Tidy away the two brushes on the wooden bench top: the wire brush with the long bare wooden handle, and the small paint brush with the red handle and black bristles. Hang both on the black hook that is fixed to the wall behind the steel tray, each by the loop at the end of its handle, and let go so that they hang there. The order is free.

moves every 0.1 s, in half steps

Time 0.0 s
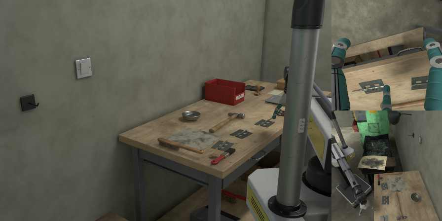C521 R654667653500600500400500495142t500418647i571541647m429541647e648606629

hold
R492500497510498499500t500504500i497498500m503498500
R479498491524498495500t500507500i494497500m506497500
R459490479537496491500t500510500i492495500m508495500
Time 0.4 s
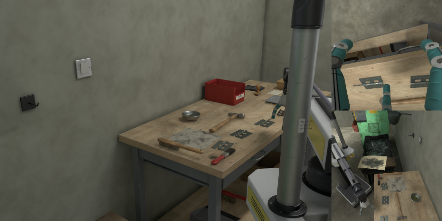C521 R652667653501600507400502494139t500422647i567539647m433539647e646606624

R444480475549492490500t500510500i491495500m509495500
R430470470555490489500t500508500i491495500m509495500
R421458465555488489500t500506500i491495500m509495500
R409452463551486492500t500505500i491495500m509495500
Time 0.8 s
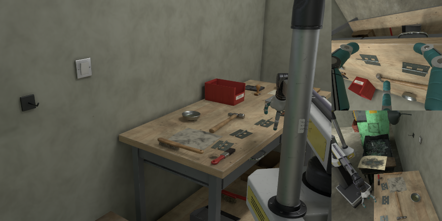C521 R639661648507590543401512490114t500434647i556532647m444532647e630606597

R400448460546484494500t500506500i491495500m509495500
R390458459534484496500t500507500i491495500m509495500
R386474458520482498500t500508500i491495500m509495500
R382490460510480499500t500508500i491494500m510494500
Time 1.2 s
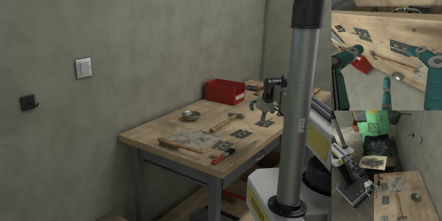C521 R613652639502576565404520481089t500444647i544525647m456525647e613606575

R382498460502480500500t500508500i490494500m510494500
R382502458500480500500t500508500i490494500m510494500
R382502458498478500500t500508500i496498500m504497500
R382502458498478498500t500508500i496498500m504498500
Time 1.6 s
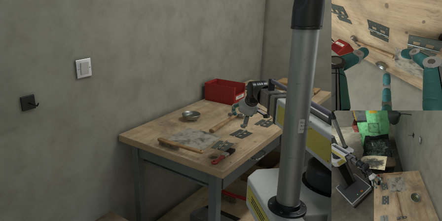C521 R588653630493576565408520467068t500454647i535520647m466520647e597606566

R382500460498478498500t500509500
R382500458500476498500t500505500
R382502458500476496500
R382510460495476493500t500505499i492496498m507496498
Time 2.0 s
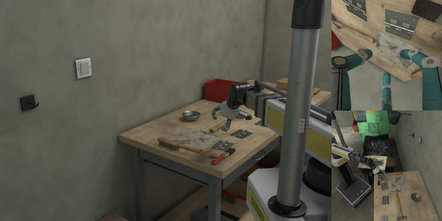C521 R563653621485576563415523452060t500460647i532519647m468519647e580606559

R384522462485478490500t500503499i499500499m501499499
R391536465472480487500t500502500
R402546470461482481500
R414548476455484475500
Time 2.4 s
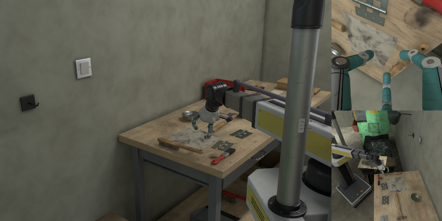C521 R541661613488590543426520436057t500463647i531519646m469518646e561606562

R425542481450486474500
R436532484450490472500
R444520485450492472500
R448508486450494470500
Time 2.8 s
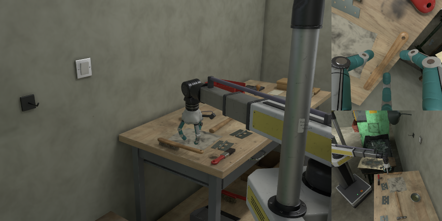C521 R528667609505599508434510426057t500463647i532519646m469518646e539606579

R452496490450496470500
R461488493458498473500
R471486494469500480500
R485488496480500488500
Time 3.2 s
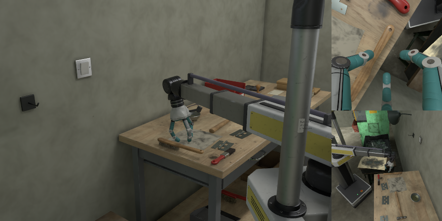C521 R521665606523596482436501423057t500463647i532519646m469518646e520606595

R496494499
hold
hold
R502500502
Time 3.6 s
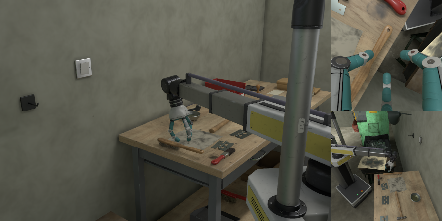C521 R521664606524595480436500423057t500463647i532519646m469518646e519606597

R511500511
R521500520
R518500516
R507500507
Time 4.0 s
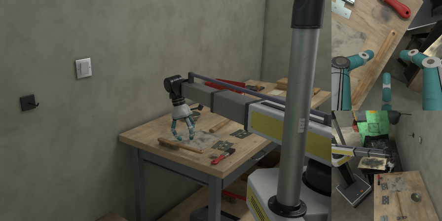C521 R524664609523595480436500423057t500463647i532519646m469518646e521606599

hold
hold
R502500502500506500500
R502500504500510498500
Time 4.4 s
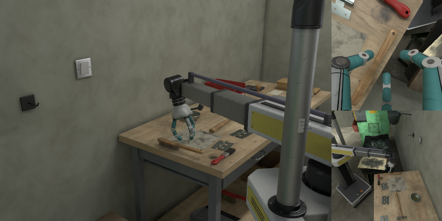C521 R524664609523595480434500425057t500463647i532519646m469518646e522606600

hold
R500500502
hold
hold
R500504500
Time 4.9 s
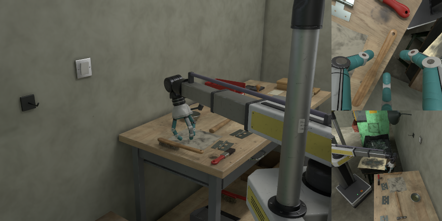C521 R524664610523595479433500426057t500463647i532519646m469518646e522606601

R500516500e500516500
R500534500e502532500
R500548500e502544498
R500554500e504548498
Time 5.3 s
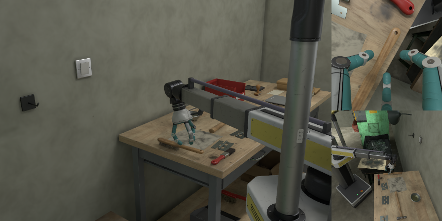C521 R524672610523595479433500426057t500463647i532519646m469518646e522612601

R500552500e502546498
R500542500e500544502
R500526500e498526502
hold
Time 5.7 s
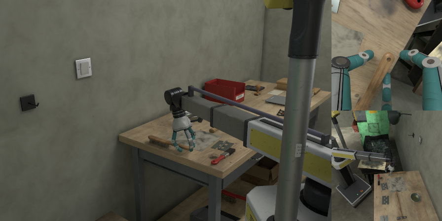C521 R524679610523595479433500426057t500463647i532519646m469518646e522620601

hold
hold
hold
R500498500
R500488500e500488500
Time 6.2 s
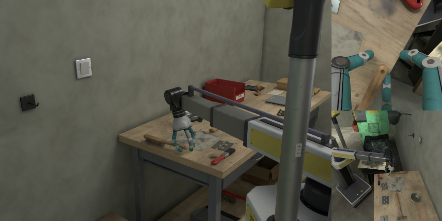C521 R524678610523595479433500426057t500463647i532519646m469518646e522620601

R500472500e500472500
R500458500e500460500
R500454500e500454500
R500464500e502462500
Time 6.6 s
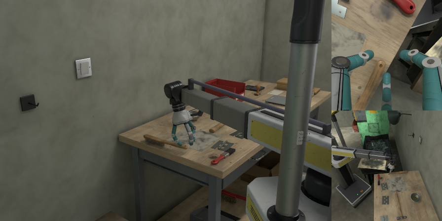C521 R524670610523595479433500426057t500463647i532519646m469518646e522613601

R500480500e502480500
hold
hold
R480502515
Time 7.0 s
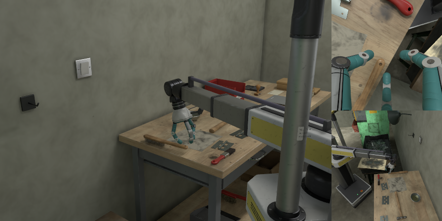C521 R524669610523595479433500426057t500463647i532519646m469518646e522610601

R460500531500498502500
R439502548500496502500
R434500553500494500500
R443500543
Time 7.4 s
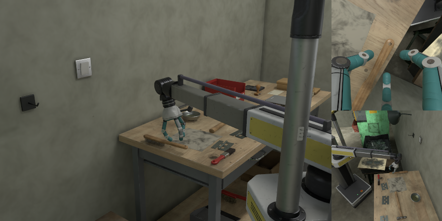C521 R511669619524595480435500424057t500463647i532519646m469518646e511610609

R460500531500498500500
R480500515500498502500
hold
hold
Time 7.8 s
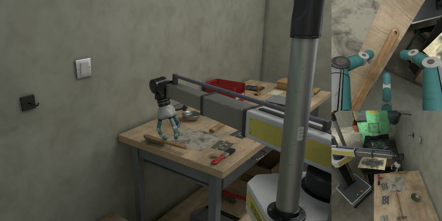C521 R507669622523595480436500423057t500463647i532519646m469518646e506610613

hold
hold
R500510500e500510500
R500526500e500528500
R500542500e500540500
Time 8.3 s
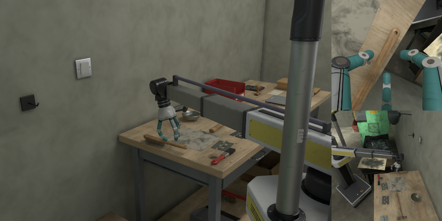C521 R507671622523595480436500423057t500463647i532519646m469518646e506613613

R500546500e500546500
R500538500e500540500
R500522500e500522500
hold
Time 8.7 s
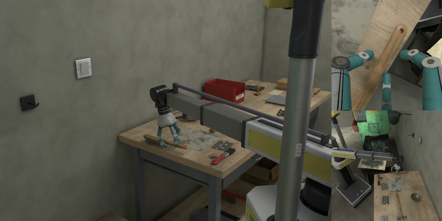C521 R507679622523595480436500423057t500463647i532519646m469518646e506621613

hold
Rt500501500
Rt500505500i497498501m503498501
Rt500505500
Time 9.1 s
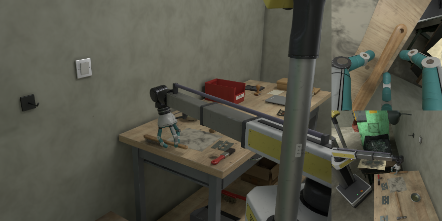C521 R507679622523595480436500423053t500466647i530518647m470517647e506620613

Rt500505500i496497500m504498500
Rt500505500i495497500m505497500
Rt500505500i495497500m505497500
Rt500505500i495497500m505497500
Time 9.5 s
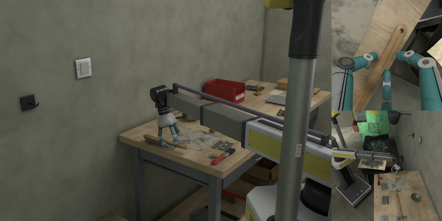C521 R507679622523595480436500423042t500472647i526515647m475515647e506620613

Rt500505500i495497500m505497500
Rt500505500i495497500m505497500
Rt500505500i495497500m505497500
Rt500505500i495497500m505497500
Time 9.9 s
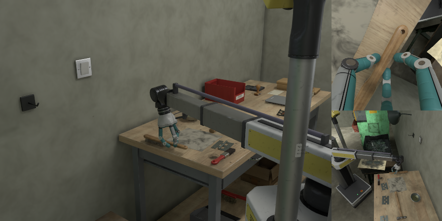C521 R507679622523595480436500423030t500478647i520512647m481511647e506620613

Rt500500499i499499500m505497500
Rt500508497i491494496m508495496
Rt500517492i481488489m518489489
Rt500525487i473483481m524485482
